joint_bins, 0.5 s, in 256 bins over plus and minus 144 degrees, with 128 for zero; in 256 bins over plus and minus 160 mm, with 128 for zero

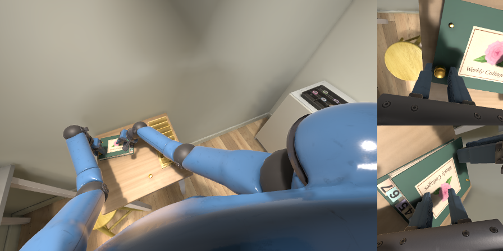R joints -31 37 43 37 -47 33, 606 218 850, 25 67 -70, 24 66 71, 31. L joints 14 29 67 0 -96 159, 588 347 843, 0 0 -100, -11 -99 0, 31. Torso joints 706. Base. Camera 94 -26 1620, 52 -20 -83, -36 -93 0

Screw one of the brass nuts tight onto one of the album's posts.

128 128 128 128 128 128 86 128 128 128 128 128 136 83 128 128 128 128
